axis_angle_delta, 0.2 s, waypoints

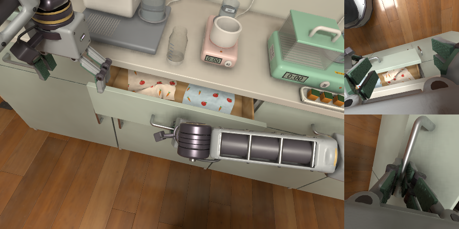R 537 269 746, 54 13 -83, 84 0 55, 11. L 470 524 985, 0 0 -100, 0 100 0, 112. Camera 188 304 1354, 55 -1 -83, 18 -98 13

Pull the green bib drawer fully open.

right position: -5.5 0.0 -0.2; rotation: -0.01 1.00 0.00 2.6; gripper: 0.0
left position: -0.1 0.0 0.0; rotation: 0.71 -0.70 0.08 0.1
